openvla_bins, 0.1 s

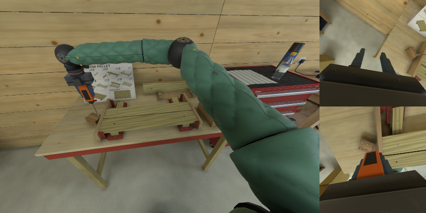R -411 -69 609, -1 77 64, 97 -14 18, 42. L -714 31 346, -26 35 90, 88 -30 37, 46. Base. Head -9 39. Camera 551, 1 -77 -63

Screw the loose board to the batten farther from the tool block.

129 120 118 128 128 128 74 128 128 127 128 128 128 106 128 128 128 128 128
